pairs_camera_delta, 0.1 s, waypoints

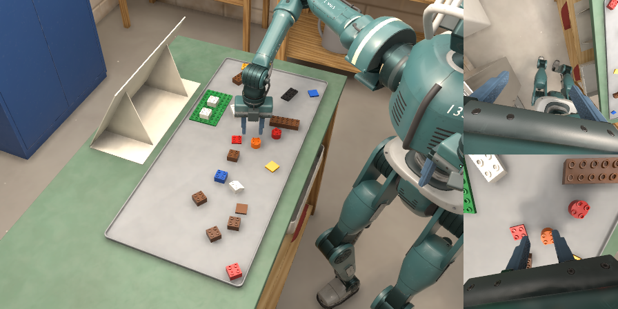R 64 -77 1463, 0 67 74, 100 3 -2, 40. L 396 84 848, 0 67 74, -56 -61 56, 110. Base. Camera 1089, 0 -67 -74

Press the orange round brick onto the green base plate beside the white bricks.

R: position x=+10 y=+17 z=-5 rotation rx=-0.5 ry=-1.3 rz=-1.5 | L: position x=+0 y=-1 z=-1 | base forward=+0 left=+0 turn_left=+0.0
